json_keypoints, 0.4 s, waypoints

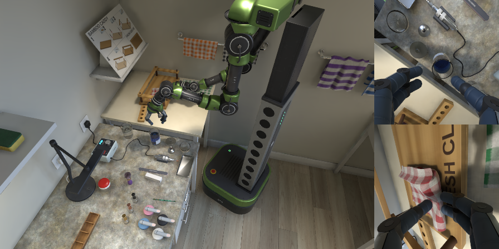R 605 134 51, 65 26 -71, -66 -26 -70, 12, tips 0 -15 145, 12 14 146, -12 14 146. L 401 459 167, 0 0 -100, 54 84 0, 45, tips 0 32 146, 12 -30 147, -12 -31 147. Base. Camera -340 1166 1219, 41 -55 -73, -80 -60 0
{"right": {"points": [527.0, 102.7, 135.9, 616.0, 138.6, 62.1, 594.7, 130.1, 39.4], "thumb": [0.0, -15.3, 145.2], "index": [11.5, 14.0, 146.2], "middle": [-11.5, 13.9, 146.3]}, "left": {"points": [401.1, 459.6, 286.8, 419.0, 486.7, 166.8, 383.8, 431.9, 166.8], "thumb": [0.0, 31.7, 145.6], "index": [11.5, -30.4, 146.7], "middle": [-11.5, -30.8, 146.9]}, "base": [0.0, 0.0, 0.000]}

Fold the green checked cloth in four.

{"right": {"points": [516.8, 98.3, 142.2, 610.3, 136.8, 73.3, 579.2, 124.4, 40.3], "thumb": [0.0, -23.1, 145.2], "index": [11.5, 21.8, 146.2], "middle": [-11.5, 22.1, 146.3]}, "left": {"points": [401.2, 459.7, 286.8, 419.0, 486.7, 166.8, 384.1, 432.1, 166.8], "thumb": [0.0, 31.9, 145.5], "index": [11.5, -30.5, 146.7], "middle": [-11.5, -30.5, 146.9]}, "base": [-0.1, 0.0, 0.000]}
